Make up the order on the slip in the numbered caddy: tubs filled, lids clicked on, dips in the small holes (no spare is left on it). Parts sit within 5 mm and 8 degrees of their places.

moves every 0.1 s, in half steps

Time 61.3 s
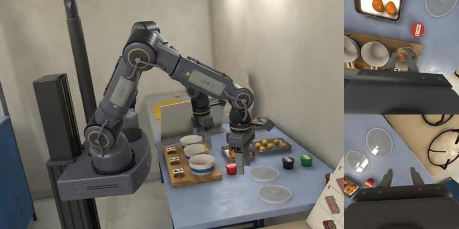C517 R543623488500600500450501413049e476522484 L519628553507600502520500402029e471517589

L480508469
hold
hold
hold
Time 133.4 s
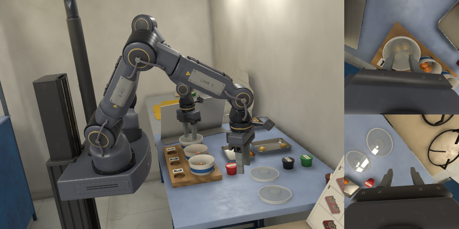C517 R543623489500600500450501413049e476522484 L506638604500600501564500423041e469510616

hold
hold
hold
hold
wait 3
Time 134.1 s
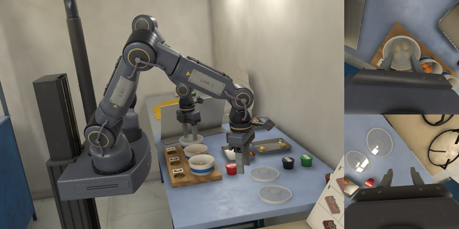C517 R543623488500600500450501413049e476522484 L505638604500600501564500423049e469510616

R520516510500498500500 L497464500
R543534519499496502500 L498428503497500500500
R565550527499494502500 L497400510
R575556529498492499500 L495390521
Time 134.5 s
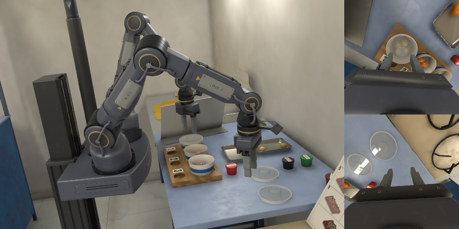C517 R550629491499600500452500412049e484528486 L505626605500600499564499423049e459506622

R579560530498492499500 L492388536502502501500
R575558529500492497500 L490398552502504501540
R563550525501494498500 L489408571500504500540
R544534517501496498500 L487422584500504500540
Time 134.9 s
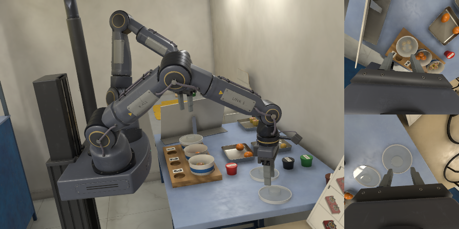C517 R566641497500600500457500410049e499542490 L504605614500600499563499422052e441504638

R523516509 L483434599502502501540
R509506504498498499500 L482448608502502501540
L480470614502502501529
L483492613
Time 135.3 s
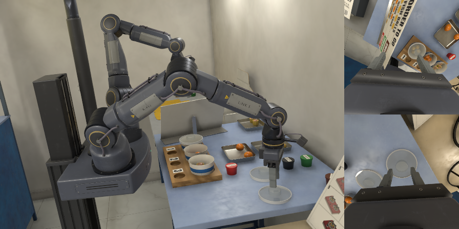C517 R569643498500600499458499409049e501545492 L501594635500600499561499421095e429508650

L482518615502502501500
L484536609501504498500
L484554602501504498500
L484566594502504501500
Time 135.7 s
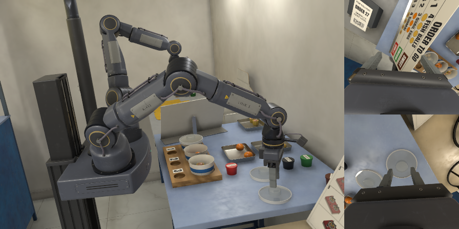C517 R569643498500600499458499409049e501545492 L498599655500600499560499420110e427508650

L487578584502504501500
L489584571
R497498500 L491584550501502498500
Re499504492 L494570525e588508480
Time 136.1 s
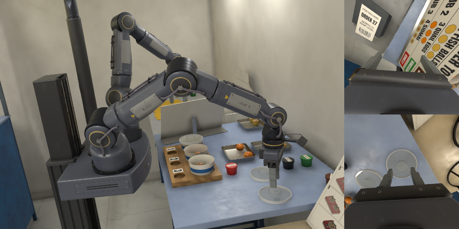C517 R569643498500600499458499409049e501545492 L495618672500600499558500419110e445506643

L497540508e551506490
hold
hold
hold
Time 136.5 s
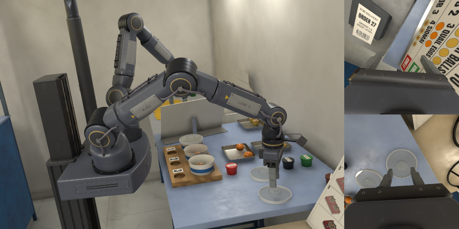C517 R569643498500600499458499409049e501545491 L495623673500600499558499418110e452507642

hold
L498500499
R498510499
R498530499503500500500
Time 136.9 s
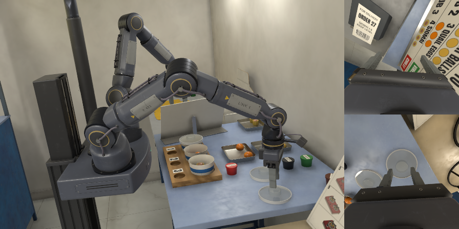C517 R569645498500600500458499409049e501546491 L495623673500600499558499418110e452507642

R498544496
R497544498
R498532499
hold
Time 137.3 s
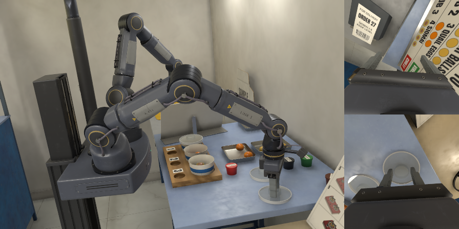C517 R569652498500600501458501409049e504550490 L495623673500600499558500418110e452507642

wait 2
R497498500500500500496
hold
R497498500500500500496
hold
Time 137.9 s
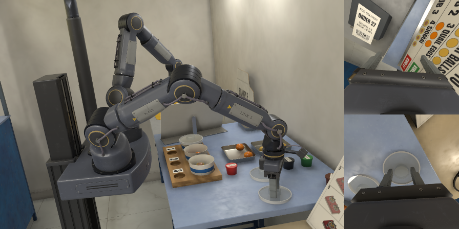C517 R569653498500600501458500409045e504550490 L495623673500600499558500418110e452507642

R498498499500500500496
hold
R498500499500500500496
hold
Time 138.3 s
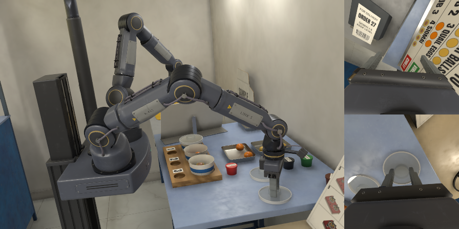C517 R569653498500600501458500409041e504551490 L495623673500600499558500418110e452507642

R497498500500500497496
hold
R500498500500500500496
R500500500500500500505
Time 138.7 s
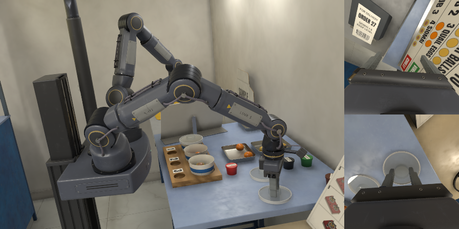C517 R569653498500600500458500409040e504550490 L495623673500600499558500418110e452507642

R498500499500500500500
hold
hold
hold
R490466507
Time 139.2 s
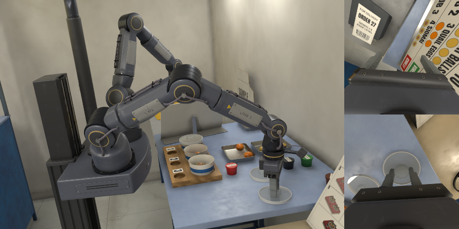C517 R569653498500600500458501409040e504550490 L495623673500600499558500418110e452507642

R480436518499500502500
R459424537
R437440553499498502500
R425454564500496500500
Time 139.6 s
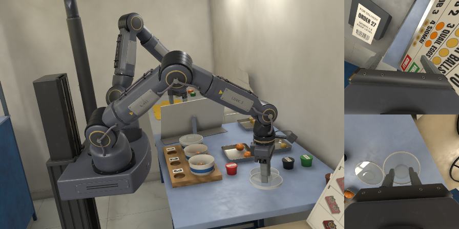C517 R561640505500600500458500409040e497538492 L495623673500600499558500418110e452507642

R420466571502496501500
R416474576502496501500
R416478576502496501500
R418480574500496500500
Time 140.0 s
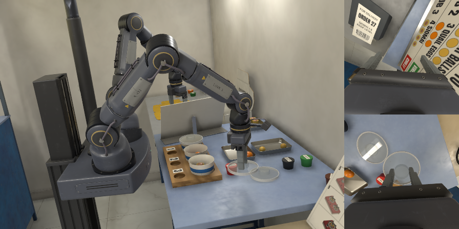C517 R545634519500600500461500408040e488526497 L495623673500600499558500418110e452507642

R419480572500496500500
R415478574500496500500
R416478573502496501500
R416480576502496501500e469474520
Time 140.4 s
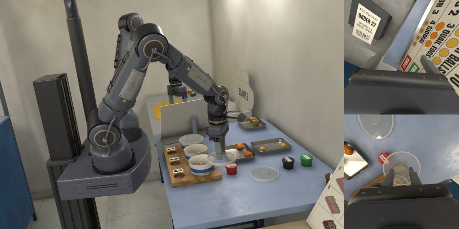C517 R528630534500600500464500407040e480518502 L495623673500600499558500418110e452507642

R420480571
R431484559500498500500
R449486544500498500500
R470494525
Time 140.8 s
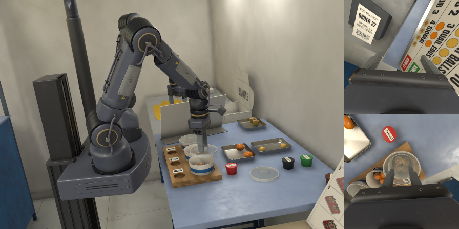C517 R515627547501600500465500406040e475514506 L495623673500600499558499418110e452507642

hold
hold
hold
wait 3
R500498497
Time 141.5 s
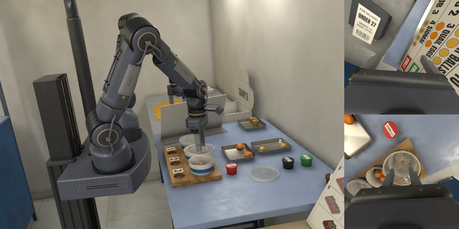C517 R513627548500600500465500406040e475514507 L495623673500600499558499418110e452507642

hold
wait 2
R495506497500498500500
R495516494502498501500
R495526494
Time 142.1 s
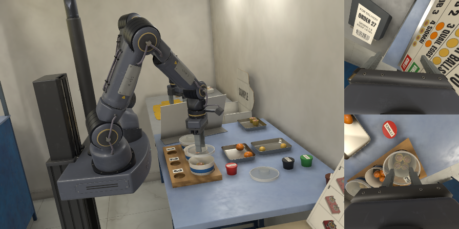C517 R513628547500600500466500406040e475514507 L495623673500600499558499418110e452507642

R498532496
R498532499
R497530500
R496524499
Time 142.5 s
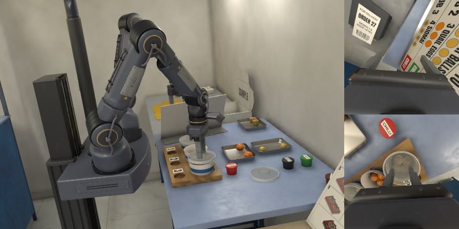C517 R513635547499600501466500406040e480517509 L495623673500600499558499418110e452507642

R497520498
R498518499
R498516499
R498522499
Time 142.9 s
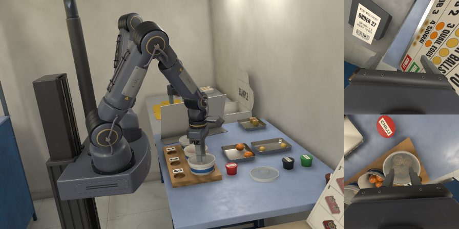C517 R513638547500600500466500406040e481518510 L495623673500600499558499418110e452507642

R498526499
hold
hold
R498514499
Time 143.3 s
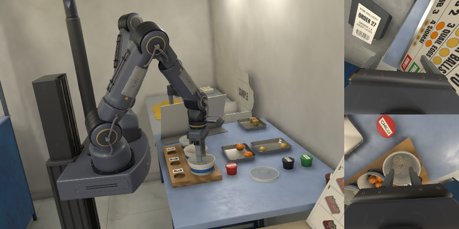C517 R513638547500600500466500406041e482518510 L495623673500600499558499418110e452507642

R498504499
R498494499
R498486499
R498486499
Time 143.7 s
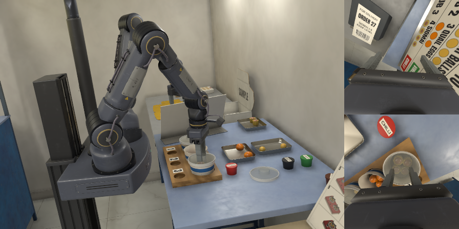C517 R513637547500600501466500406040e481517510 L495623673500600499558500418110e452507642

hold
hold
hold
R498504499
R496510499498500499510
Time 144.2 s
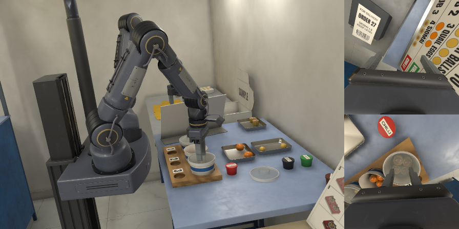C517 R513637547500600500466500406040e480517509 L495623673500600499558499418110e452507642

R496508499498500499508
R498502499
hold
hold
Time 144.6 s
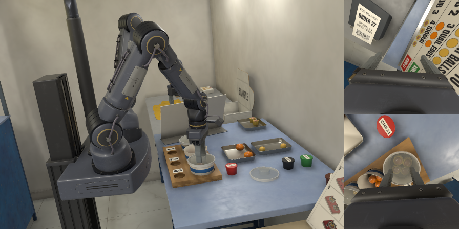C517 R513638547500600500466500406048e481517511 L495623673500600499558499418110e452507642

hold
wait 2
R512474497500502500500
R532452493
R565466485501504498500
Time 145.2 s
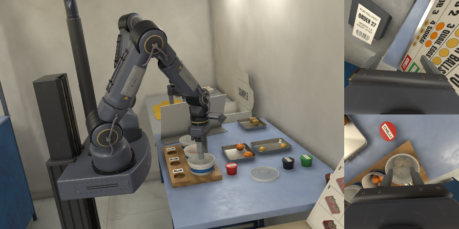C517 R516633547500600500465500406048e479516509 L495623673500600499558499418110e452507642

R592500478500504500500
R612522474500506500500
R615526474500506500500e565558495
R613526473
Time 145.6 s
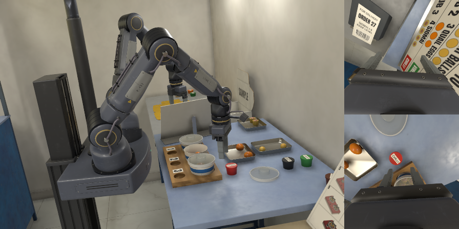C517 R537635542500600500462500408048e489525508 L495623673500600499558499418110e452507642

R611526471501504498500
R610526473501506498500
R606526475
R591522479498504499500
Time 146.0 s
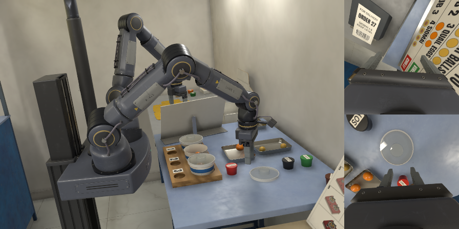C517 R560641537499600500459500409048e501538508 L495623673500600499558499418110e451507642

R570518484
R539508491
R512502497501500498500
hold
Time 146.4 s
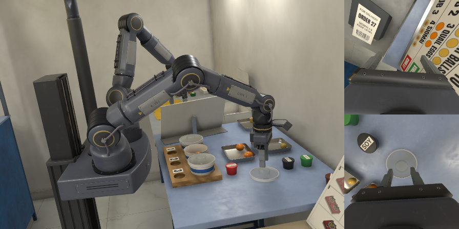C517 R570643535500600500458500409048e506546510 L495623673500600499558499418110e451507642

hold
hold
hold
R500518500
R501538498
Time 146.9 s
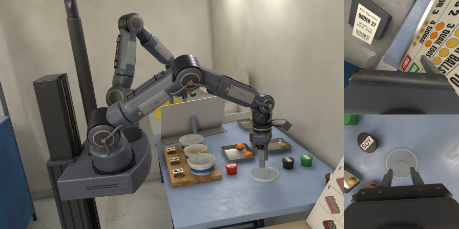C517 R570644535500600500458500409048e506546510 L495623673500600499558499418110e451507642

R500548497
R497540498
R496524499
R498508499
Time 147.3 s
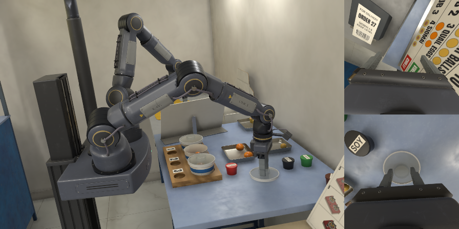C517 R570653535500600500458500409048e509551510 L495623673500600499558499418110e451507642

hold
R498498499500500500496
hold
R498498499500500500496
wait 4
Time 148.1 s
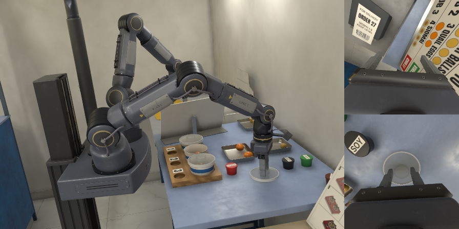C517 R570653535500600500458500409048e509551510 L495623673500600499558499418110e451507642

hold
R497498500501502498496
hold
R498498499500500500496
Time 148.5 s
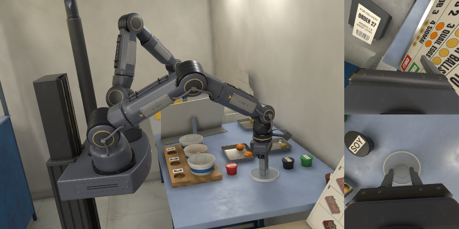C517 R570653535500600501457501410041e508551510 L495623673500600499558499418110e451507642

R498498499500498500496
hold
R498498499500500500496
R498500499500500500505
hold
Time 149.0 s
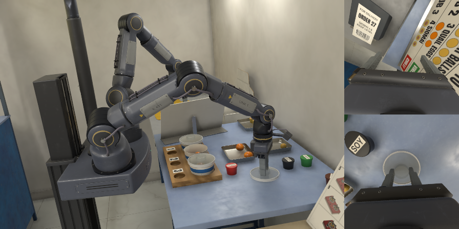C517 R570653535500600501458501409040e509551510 L495623673500600499558499418110e451507642

hold
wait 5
R490466500498500499500
R481434506
R462416522498498499500
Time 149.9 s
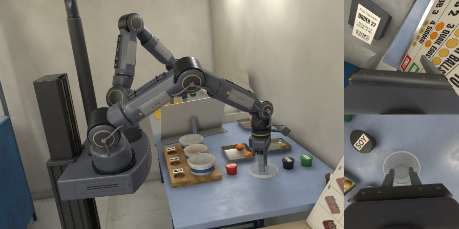C517 R568646535501600500458500409040e506546510 L495623673500600499558500418110e451507642

R439428537e462436502 L496498499
R421444552499496502500e459438505
R414460559
R409474562502496501500
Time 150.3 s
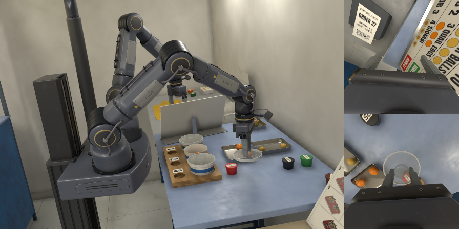C517 R554635545501600499460499408040e498533511 L495623673500600499558499418110e451507642

R406480563502496501500
R405484560
R406484563499496502500
R406484563500496500500
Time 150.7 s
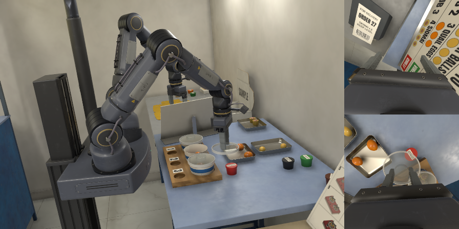C517 R535631558500600499462499407040e490524516 L495623673500600499558500418110e452507642

R406484563500496500500
R406486563502496501500
R409486562
R425488550500498500500
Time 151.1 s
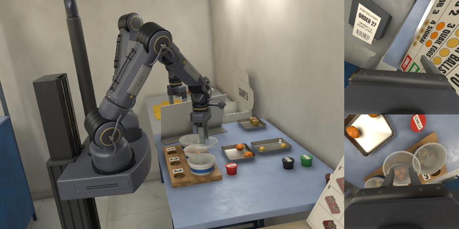C517 R517628571500600500465500407040e482518523 L495623673500600499558499418110e452507642

R442488537500498500500
R467494518
R487498505
hold
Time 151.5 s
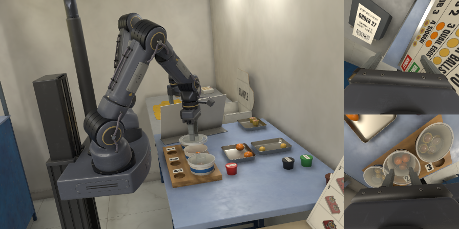C517 R509627576501600499465500406040e479516526 L495623673500600499558499418110e452507642

hold
R498498499
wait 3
R500498497
hold
hold
R498498499
R498506499500498500500
R500522497
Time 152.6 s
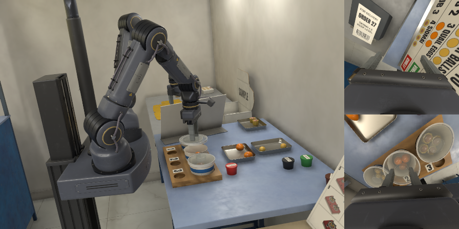C517 R509628576500600499466499406040e479516526 L495623673500600499558499418110e452507642

R501536496502498501500
R500540497503500500500e524520507
R498534496
R497526498
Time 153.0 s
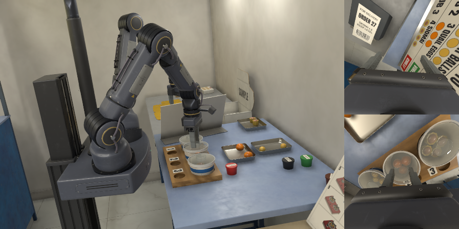C517 R509635576500600500466500406040e483520528 L495623673500600499558499418110e452507642

R498520499
R498518499
R498518499
R500524497
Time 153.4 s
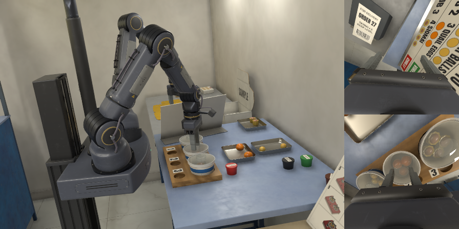C517 R509638576500600500466501406041e485521529 L495623673500600499558499418110e452507642

R500526497500500500505
hold
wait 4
R500512497
R498502496
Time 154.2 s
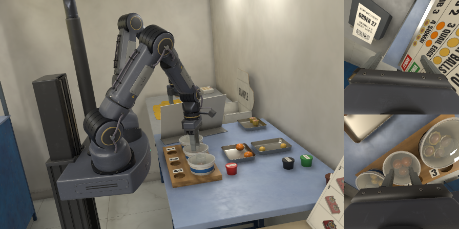C517 R509638576500600500466500406041e485521530 L495623673500600499558499418110e452507642

R498492496
R500486497500500500500
R498486499
R498490499
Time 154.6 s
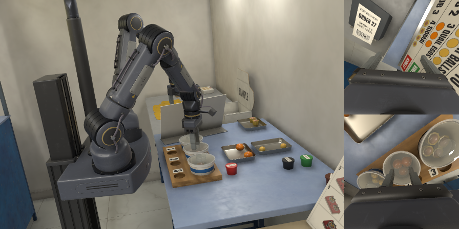C517 R509636576500600500466500406041e484520529 L495623673500600499558499418110e451507642

hold
hold
R497508498
R497514498500502500510
